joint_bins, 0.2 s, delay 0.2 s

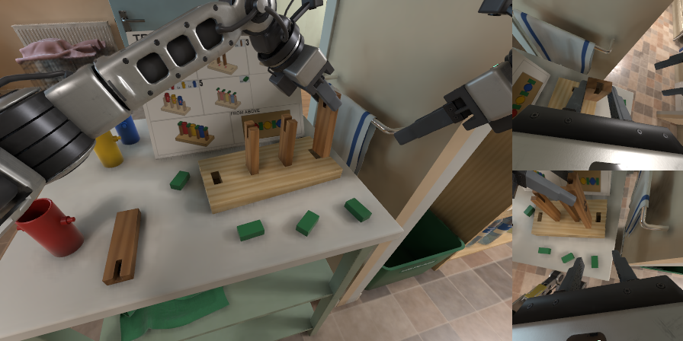R joints 68 82 -40 127 -84 80 15, 400 -274 194, 49 29 -82, 52 -86 0, 52. L joints 87 1 -66 68 -92 65 -7, 518 -172 193, 16 -70 -69, -95 -30 8, 39. Torso joints 346. Base. Camera 124 -7 377, 74 -6 -67, -9 -100 0

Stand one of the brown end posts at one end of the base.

128 128 128 128 128 128 128 121 127 122 127 114 129 127 115 65 128 128 128 128
